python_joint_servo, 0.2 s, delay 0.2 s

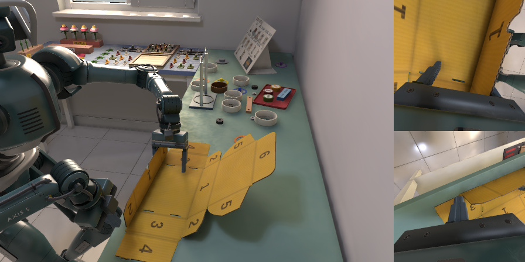R joints 68 67 -71 123 85 -71 57, 410 -206 810, 20 33 -92, 1 94 34, 0. L joints 74 36 -79 98 -95 78 -31, 473 82 776, 2 -29 -96, -100 1 -3, 84. Torso joints 253. Base. Camera 721 -722 1415, -16 84 -51, 98 19 0
right.servo_j([1.192, 1.174, -1.235, 2.154, 1.477, -1.239, 0.996])
right.gripper.move(0.000)
left.servo_j([1.296, 0.621, -1.378, 1.705, -1.663, 1.366, -0.538])
left.gripper.move(0.084)
torso.move(0.253)
base.move(0.000, 0.000, 0.000)

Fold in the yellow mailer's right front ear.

right.servo_j([1.218, 1.031, -1.279, 2.106, 1.414, -1.255, 1.091])
left.servo_j([1.283, 0.610, -1.388, 1.676, -1.657, 1.368, -0.549])
left.gripper.move(0.083)
torso.move(0.251)
